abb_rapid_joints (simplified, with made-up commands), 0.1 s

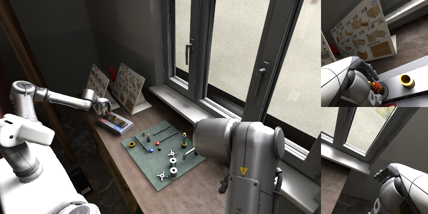R joints 86 109 -46 102 -89 98 -137, 454 -480 1224, 0 1 -100, 88 -48 0, 104, tips 9 -10 133, 25 112 135, 7 113 135, -11 113 131. L joints 72 100 -98 114 49 -42 79, 582 563 866, -1 0 -100, -92 -40 1, 35, tips 14 -25 134, 26 -77 136, 7 -76 136, -11 -44 71. Torso joints 621. Base. Camera 101 -566 1690, 55 61 -57, 71 -70 -5
T_ROB_R: MoveAbsJ [86.3,109.2,-46.4,101.9,-89.1,97.6,-136.7], v10, fine, tool0;
T_ROB_R: g_MoveTo 103.7;
T_ROB_R: Set_thumb [8.8,-10.0,133.1];
T_ROB_R: Set_index [24.9,112.2,134.9];
T_ROB_R: Set_middle [6.5,112.7,135.3];
T_ROB_R: Set_ring [-11.4,113.1,131.3];
T_ROB_L: MoveAbsJ [71.7,99.5,-98.3,113.8,49.3,-41.5,79.3], v10, fine, tool0;
T_ROB_L: g_MoveTo 35.1;
T_ROB_L: Set_thumb [14.4,-25.1,134.4];
T_ROB_L: Set_index [26.1,-76.6,135.6];
T_ROB_L: Set_middle [7.1,-76.3,135.7];
T_ROB_L: Set_ring [-10.6,-43.6,71.3];
Set_torso [621.3];
Set_base [0.0,0.0,0.0];

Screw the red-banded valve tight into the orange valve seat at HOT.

T_ROB_L: MoveAbsJ [72.5,95.3,-96.6,115.2,48.4,-61.2,103.0], v200, fine, tool0;
T_ROB_L: g_MoveTo 35.6;
T_ROB_L: Set_thumb [14.2,-25.2,134.4];
T_ROB_L: Set_ring [-10.6,-43.6,71.4];
